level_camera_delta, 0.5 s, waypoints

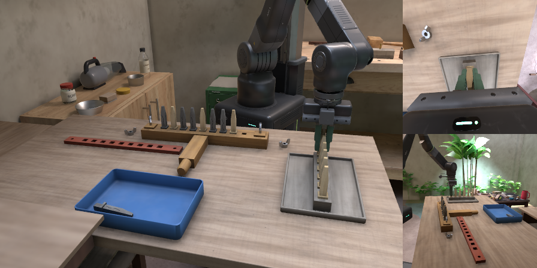R 296 410 797, 0 100 0, 96 0 -28, 13. Base. Camera 469, -2 41 91, 100 4 0

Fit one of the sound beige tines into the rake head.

R490410510500500500487 B500500500
